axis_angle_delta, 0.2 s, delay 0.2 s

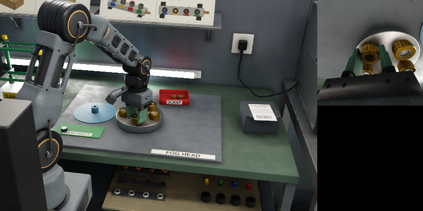R 431 -192 66, 0 0 -100, 55 84 0, 37. Base. Camera -670 -404 698, 88 11 -47, 14 -99 3

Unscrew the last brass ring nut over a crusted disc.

position: 0.0 0.0 0.0; rotation: 0.00 0.00 1.00 54.1; gripper: 2.6
base: 0.0 0.0 0.0
